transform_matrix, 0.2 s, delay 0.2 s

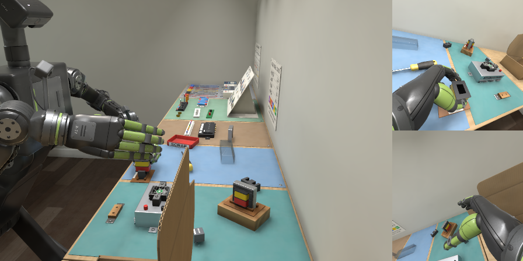R 476 -307 335, 43 80 -41, 90 -42 11, 96, tips 15 -12 123, 21 106 124, 4 106 125, -13 107 122, -28 104 102. L 352 134 70, 1 -81 -58, -100 -2 1, 47, tips 15 -15 124, 24 -76 126, 6 -77 125, -10 -43 56, -22 -41 51. Base. Camera 666 -892 551, -11 94 -33, 99 11 0
right matrix: 0.086 0.899 0.430 0.476 0.416 -0.424 0.804 -0.307 0.905 0.109 -0.410 0.335; gripper: 0.096; thumb: 0.015 -0.012 0.123; index: 0.021 0.106 0.124; middle: 0.004 0.106 0.125; ring: -0.013 0.107 0.122; little: -0.028 0.104 0.102
left matrix: 0.016 -1.000 0.011 0.352 -0.580 -0.018 -0.814 0.134 0.814 0.007 -0.580 0.070; gripper: 0.047; thumb: 0.015 -0.015 0.124; index: 0.024 -0.076 0.126; middle: 0.006 -0.077 0.125; ring: -0.010 -0.043 0.056; little: -0.022 -0.041 0.051
base: 0.000 0.000 0.000

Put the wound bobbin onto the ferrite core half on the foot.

right matrix: 0.087 0.899 0.429 0.475 0.416 -0.424 0.804 -0.307 0.905 0.109 -0.411 0.335
left matrix: 0.016 -1.000 0.011 0.352 -0.581 -0.018 -0.814 0.135 0.814 0.007 -0.581 0.060; gripper: 0.032; thumb: 0.017 -0.038 0.120; index: 0.023 -0.065 0.124; middle: 0.006 -0.066 0.122; ring: -0.011 -0.043 0.056; little: -0.021 -0.042 0.052
